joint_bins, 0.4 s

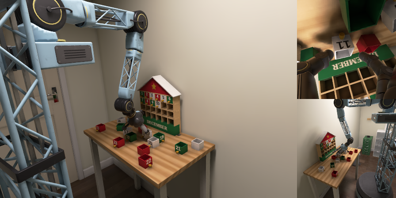R joints 3 84 2 118 -2 -61 -64, 599 5 65, 62 2 -78, 36 88 31, 60, tips 0 -43 176, 30 125 157, 0 40 178, -30 122 159. Torso joints 858. Camera -294 -697 562, 78 57 -25, 57 -82 -7

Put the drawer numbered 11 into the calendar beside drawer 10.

130 140 129 116 127 129 126 101 128 128 128 128 128 128 128 128 128 128 128 128 129
